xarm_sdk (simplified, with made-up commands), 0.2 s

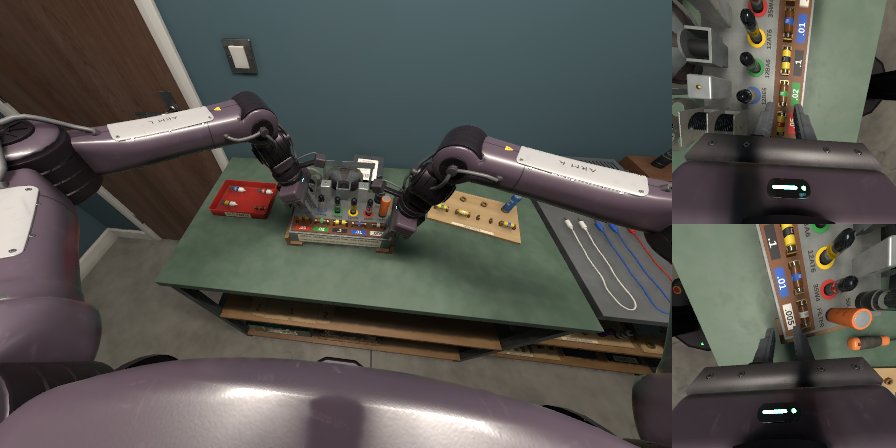R 496 -92 113, 14 23 -96, 98 -14 11, 25. L 534 120 128, 0 -34 -94, -100 -1 0, 27. Base. Camera 130 8 609, 60 7 -80, 11 -99 0
right.set_servo_cartesian([496.2, -92.4, 113.2, 173.5, -14.3, 83.3])
right.set_gripper_position(196)
left.set_servo_cartesian([534.3, 120.2, 127.8, -179.9, -19.9, -89.6])
left.set_gripper_position(211)
base.move(0.0, 0.0, 0.0)

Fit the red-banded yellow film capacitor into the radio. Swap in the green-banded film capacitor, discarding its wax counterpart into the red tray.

right.set_servo_cartesian([525.8, -134.1, 110.9, 173.8, -14.0, 81.8])
left.set_servo_cartesian([535.0, 101.0, 130.7, -179.9, -19.9, -89.2])
